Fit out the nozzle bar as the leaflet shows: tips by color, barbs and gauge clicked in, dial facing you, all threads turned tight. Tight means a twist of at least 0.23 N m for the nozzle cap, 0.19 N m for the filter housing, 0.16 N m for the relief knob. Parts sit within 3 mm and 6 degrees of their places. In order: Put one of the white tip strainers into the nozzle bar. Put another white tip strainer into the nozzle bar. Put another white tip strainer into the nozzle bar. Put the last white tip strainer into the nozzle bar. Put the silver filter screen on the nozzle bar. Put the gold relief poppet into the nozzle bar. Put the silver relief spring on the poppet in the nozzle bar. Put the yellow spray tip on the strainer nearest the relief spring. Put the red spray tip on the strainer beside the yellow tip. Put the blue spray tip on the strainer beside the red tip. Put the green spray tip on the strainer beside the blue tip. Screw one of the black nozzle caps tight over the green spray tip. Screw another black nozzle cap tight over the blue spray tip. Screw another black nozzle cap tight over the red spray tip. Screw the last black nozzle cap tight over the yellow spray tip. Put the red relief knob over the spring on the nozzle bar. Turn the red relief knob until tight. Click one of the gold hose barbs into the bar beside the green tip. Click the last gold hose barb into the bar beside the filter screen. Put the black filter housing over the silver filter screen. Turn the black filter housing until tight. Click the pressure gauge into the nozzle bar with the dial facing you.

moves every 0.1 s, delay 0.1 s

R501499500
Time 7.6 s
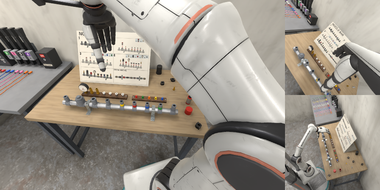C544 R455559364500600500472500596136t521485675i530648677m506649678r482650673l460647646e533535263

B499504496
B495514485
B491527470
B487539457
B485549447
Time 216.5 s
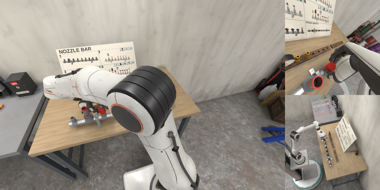C544 R437641362501600499548501588044t521534677i534599678m509598678r486558593l470556584e506538282

R501498498501451501500t500501500
R501498498501453501500
R501498499501462502500
R502498499501472502500r500499501
R502498500500477502500l500500501
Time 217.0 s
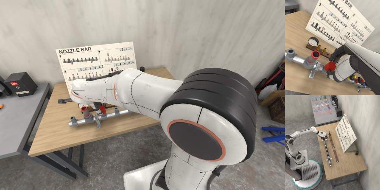C544 R436641362502600500477501597043t522535677i534599678m509598678r486558593l470556584e523535272

R501498500500478502500
R501498500500479501500
R501499500500481501500
R501498500500483501500
R502498500500483501500
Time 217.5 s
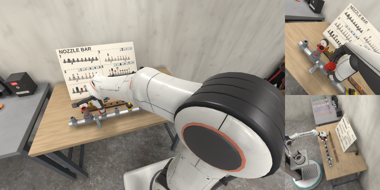C544 R436641362501600500438501579043t522535677i534599678m509598678r486557594l470556585e525535271

R502498501500483501500
R501499501500483501500
R501499500499483501500
R501499500499482501500
R501499500499480501500
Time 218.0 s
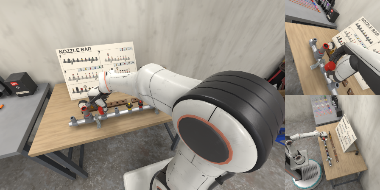C544 R436640362501600500418501557043t522535677i534599678m509598678r486557594l470556585e524535273

R501500500499479501500
R501500500500479501500
R500499500500478501500
R500499500499473500500
R501500500499466500500
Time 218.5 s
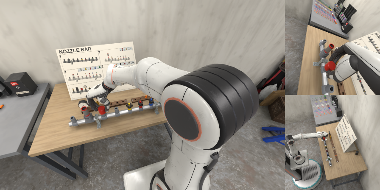C544 R436640362500600501401500513043t522535677i534599678m509598678r486557594l470556585e519536282

R501500500499466500500
R501499500498480500500
R501499499498493500500
hold
hold
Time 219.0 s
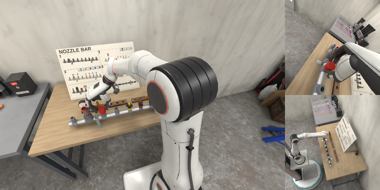C544 R436640362500600500402500480043t521535677i534599678m509598678r486557594l470556585e515538291

hold
Ri500498500
Rt500505500i500494500m500495500
hold
Rt499500500i500494500m500495500
Rt500499500i499498500m500495500
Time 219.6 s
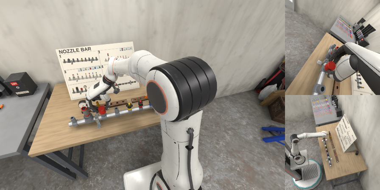C544 R436640362500600500402500481037t521536677i534593679m509594678r486557594l470556585e515538291

R501500500t500506499i499497499m500498499r500500499l500500499
Rt501515497i499494498m500496498r500500496l500500497
Rt502522494i499491497m500493496l501501496
Ri499490497r500500496l501501496
R501499499500510500500t501520495i498489497m499492497r500500496l501501496
R501499499500525500500r500500496
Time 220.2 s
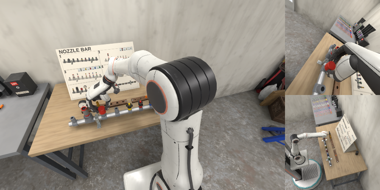C544 R436641362500600499401500486033t521539676i534593678m509593677r486557588l470557579e516538289

R501498499501534500500t502520495r500501496l501501497
R500498499501532500500r500501496l500501497
R500498500501526500500
R500498500501522500500r500501496l500501497
R501498500502521500500
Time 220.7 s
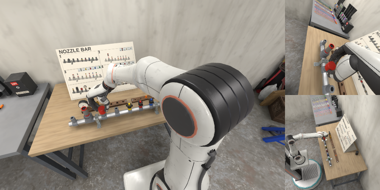C544 R436641362500600498407501536033t520538676i534592678m508592677r486557583l470558575e522535277

R500498500502520500500
R500498500501519500500t504520495r499502498l500501498
R500498500501518500500
R500498500501517500500
R500498499501517500500r499502499
